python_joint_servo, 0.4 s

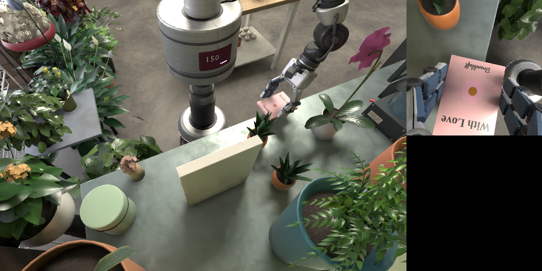R joints -27 51 105 -36 41 146, 448 101 963, 1 -42 -91, -100 -3 0, 89. Torso joints 204. Camera 804 -331 1534, -50 20 -84, 41 91 -2
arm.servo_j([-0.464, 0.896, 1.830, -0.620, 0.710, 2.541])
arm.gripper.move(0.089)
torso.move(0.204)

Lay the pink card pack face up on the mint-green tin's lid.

arm.servo_j([-0.452, 0.803, 1.981, -0.674, 0.660, 2.584])
arm.gripper.move(0.084)
